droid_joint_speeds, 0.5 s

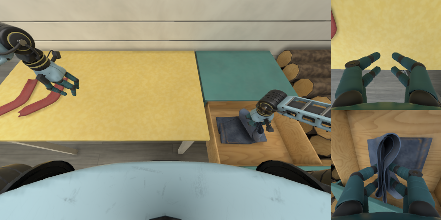R joints 82 84 -117 108 -122 68 127, 359 -485 809, 0 -34 -94, -1 94 -34, 6, tips 18 -12 130, 19 10 128, -19 9 129, -19 -13 130. L joints 112 80 -114 104 -87 87 -67, 435 411 991, 0 0 -100, 0 -100 0, 23, tips 18 20 131, 19 -20 131, -19 -20 131, -19 20 131. Torso joints 721. Base. Head 0 62. Camera 117 -1 1402, 47 0 -88, 0 -100 0

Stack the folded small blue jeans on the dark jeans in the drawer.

[-0.07, -0.12, -0.02, -0.01, -0.06, 0.01, 0.17, 1.00, 0.000, 0.000, 0.000, 0.000, 0.000, 0.000, 0.000, 0.000, 0.000, 0.000, 0.000, 0.000, 0.00, 0.00, 0.00, 0.00, 0.00, 0.00, 0.00, 0.79, 0.000, 0.000, 0.000, 0.000, 0.000, 0.000, 0.000, 0.000, 0.000, 0.000, 0.000, 0.000, 0.000, 0.000, 0.000, 0.000, 0.00, 0.00]
